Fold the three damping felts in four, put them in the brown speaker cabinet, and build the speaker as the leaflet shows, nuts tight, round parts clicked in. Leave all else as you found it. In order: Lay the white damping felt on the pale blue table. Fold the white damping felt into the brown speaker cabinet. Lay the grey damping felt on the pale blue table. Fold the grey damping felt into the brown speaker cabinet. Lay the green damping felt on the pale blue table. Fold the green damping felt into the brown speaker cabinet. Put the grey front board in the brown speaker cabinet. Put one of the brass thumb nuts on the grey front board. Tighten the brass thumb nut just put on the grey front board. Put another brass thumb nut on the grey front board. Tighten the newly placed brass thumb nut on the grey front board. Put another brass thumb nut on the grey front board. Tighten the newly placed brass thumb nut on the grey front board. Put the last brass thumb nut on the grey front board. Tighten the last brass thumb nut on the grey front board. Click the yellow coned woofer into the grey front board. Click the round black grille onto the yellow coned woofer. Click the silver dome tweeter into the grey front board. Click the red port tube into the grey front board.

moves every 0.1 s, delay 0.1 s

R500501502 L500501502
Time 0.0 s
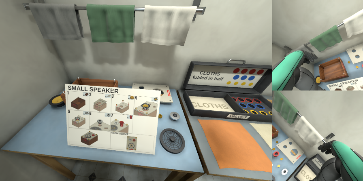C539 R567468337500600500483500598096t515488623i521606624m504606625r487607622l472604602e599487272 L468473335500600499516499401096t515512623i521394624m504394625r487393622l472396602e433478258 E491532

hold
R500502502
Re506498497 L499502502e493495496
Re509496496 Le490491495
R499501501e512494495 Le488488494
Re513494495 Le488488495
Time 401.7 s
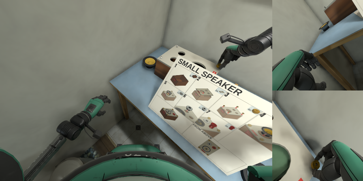C557 R615596358500600500540499592012t510528624i516565625m507545562r490543556l478541551e627537253 L460636312514591538467541415046t515483624i521423625m504423625r487423621l473421609e408587198 E500550

Rt502494500i500505500m500499502r500499501l500499501
Rt504489500i500511500m500499506r500499502l501498503
Rt503492500i499508500r500498506l500498505
Rt502497500i499503500m499500506r500499504
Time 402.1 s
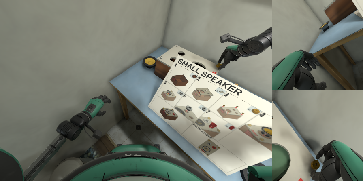C557 R615596358501600500541499591021t513522624i516571626m507544565r490542557l478540552e627537253 L460636312514591538467541415046t515483624i521423625m504423625r487423621l473421609e408587198 E500550

Rm499500506
Rr500498503l501500502
Rr500498503
Rm500500502r500499503l501500502
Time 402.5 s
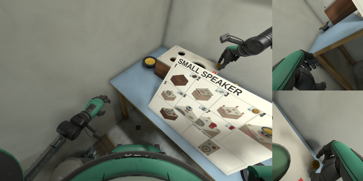C557 R615596358500600500541499591025t514519624i515574626m506544573r490540562l479539557e627537253 L460636312514591538467541415046t515483624i521423625m504423625r487423621l473421609e408587198 E500550

Rr500500502l500500502
hold
R499496498r500501501l500500501
R499491497500499500500r500501501
R501487494500498500500
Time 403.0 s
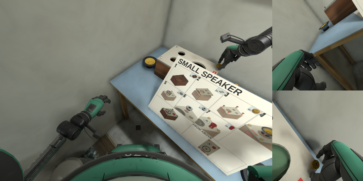C557 R615595358500600500540499591025t514519624i515574626m506544574r490540565l479539559e627537253 L460636312514591538467541415046t515483624i521423625m504423625r487423621l473421609e408587198 E500550

R504485490500497500500
R508487483500496500500
R510491477500494500500
R511495475500493501500
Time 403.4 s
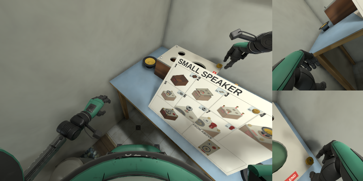C557 R618590353501600500536499593025t514519624i515574626m506544574r490540566l479539559e629535248 L460636312514591538467541415046t515483624i521423625m504423625r487423621l473421609e408587198 E500550

R512499474500493501500
R511505476500493500500
R510512477499493500500
R508517479499493500500
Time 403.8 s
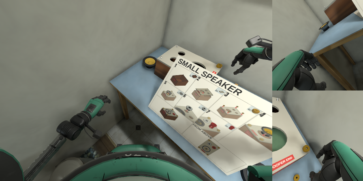C557 R623590343500600501526499597025t514519624i515574626m506544574r490540566l479539559e630534237 L460636312514591538467541415046t515483624i521423625m504423625r487423621l473421609e408587198 E500550

R508520480500493500500
R505523484500494500500
R501525489500495500500
R498527495500496500500
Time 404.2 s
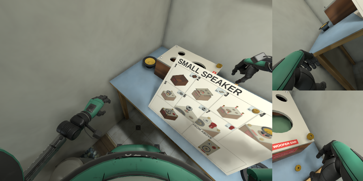C557 R626598337500600500517500599025t514519624i515574626m506544574r490540566l479539559e630533230 L460636312514591538467541415046t515483624i521423625m504423625r487423621l473421609e408587198 E500550

R495529500500496500500
R494529502500497500500
R494529502500498500500
R495528501
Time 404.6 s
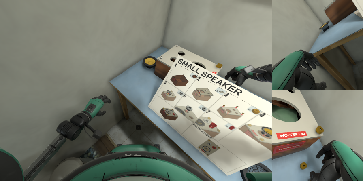C557 R625610337500600500512500599025t514519624i515574626m506544574r490540566l479539559e631534232 L460636312514591538467541415046t515483624i521423625m504423625r487423621l473421609e408587198 E500550

R495526501
R497520501
R497514500
R498507499
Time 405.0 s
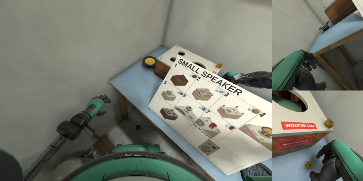C557 R624620338500600500512500599025t514519624i515574626m506544574r490540566l479539559e630536236 L460636312514591538467541415046t515483624i521423625m504423625r487423621l473421609e408587198 E500550

hold
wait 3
R498501499
R498503499
R498505500
